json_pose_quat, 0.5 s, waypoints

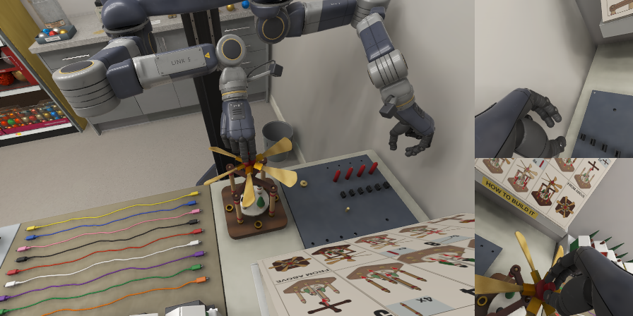R 450 44 273, 7 1 -100, 99 -12 7, 7, tips 15 36 124, 23 59 125, 6 57 126, -10 42 56, -22 40 51. L 484 475 199, 0 0 -100, -64 -77 0, 21, tips 15 -29 124, 24 -65 125, 6 -65 125, -10 -41 66, -21 -39 60. Base. Camera 834 -16 708, -65 5 -76, 19 98 -9
{"right": {"position": [0.450, 0.044, 0.273], "rotation": [0.022, 0.749, 0.662, 0.030], "gripper": 0.007, "thumb": [0.015, 0.036, 0.124], "index": [0.023, 0.059, 0.125], "middle": [0.006, 0.057, 0.126], "ring": [-0.010, 0.042, 0.056], "little": [-0.022, 0.040, 0.051]}, "left": {"position": [0.484, 0.475, 0.199], "rotation": [0.001, -0.940, 0.341, 0.001], "gripper": 0.021, "thumb": [0.015, -0.029, 0.124], "index": [0.024, -0.065, 0.125], "middle": [0.006, -0.065, 0.125], "ring": [-0.010, -0.041, 0.066], "little": [-0.021, -0.039, 0.060]}, "base": [0.000, 0.000, 0.000]}

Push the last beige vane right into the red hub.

{"right": {"position": [0.451, 0.044, 0.273], "rotation": [0.022, 0.744, 0.667, 0.020], "gripper": 0.000, "thumb": [0.016, 0.050, 0.120], "index": [0.023, 0.052, 0.123], "middle": [0.005, 0.050, 0.122], "ring": [-0.011, 0.044, 0.055], "little": [-0.021, 0.041, 0.051]}, "left": {"little": [-0.021, -0.039, 0.059]}}
